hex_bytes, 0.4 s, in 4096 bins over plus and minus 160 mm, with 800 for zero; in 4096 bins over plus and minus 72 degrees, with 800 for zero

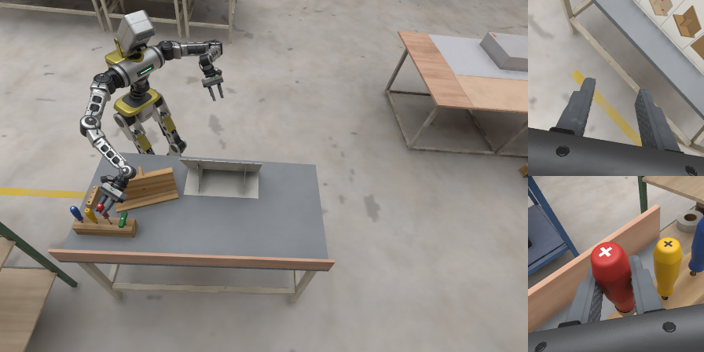R -618 1234 686, -47 42 -78, -86 0 51, 27. L -158 1131 1411, 34 82 -47, -81 1 -58, 42. Base. Camera 1437, 8 79 60, 100 -10 0

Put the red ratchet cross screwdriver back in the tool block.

68F7FD8A8800800800FFF8008008008008008009EA800800800
